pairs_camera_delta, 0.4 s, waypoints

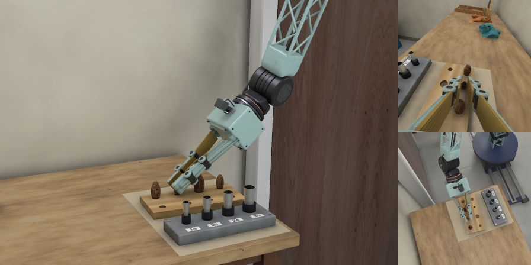R -47 120 1356, -69 71 -17, -46 -24 85, 15. Camera 1311, 1 -96 -27

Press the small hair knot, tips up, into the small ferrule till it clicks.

position x=+0 y=-13 z=-5 grip=-15
